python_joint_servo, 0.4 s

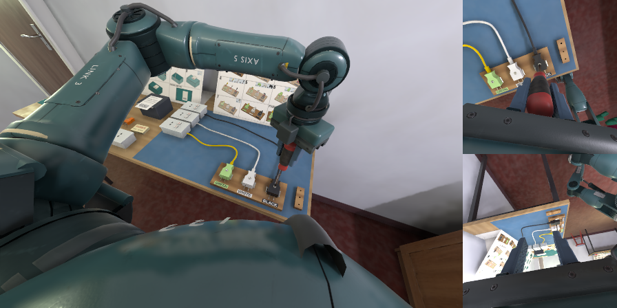R joints 78 71 -60 81 124 -97 107, 456 -359 246, 1 66 -75, -100 0 -1, 44. L joints 104 17 -93 104 -78 86 -127, 387 0 188, 2 -2 -100, -55 -83 0, 32. Torso joints 356. Base. Head 23 49. Camera 101 31 481, 61 26 -75, 39 -92 0
right.servo_j([1.357, 1.238, -1.054, 1.409, 2.171, -1.698, 1.861])
right.gripper.move(0.044)
left.servo_j([1.816, 0.301, -1.626, 1.816, -1.362, 1.509, -2.220])
left.gripper.move(0.032)
torso.move(0.356)
base.move(0.000, 0.000, 0.000)
head.move(0.399, 0.849)

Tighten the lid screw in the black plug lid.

right.servo_j([1.357, 1.237, -1.054, 1.408, 2.171, -1.699, 1.861])
left.servo_j([1.814, 0.296, -1.629, 1.804, -1.355, 1.515, -2.197])
left.gripper.move(0.000)
head.move(0.397, 0.849)
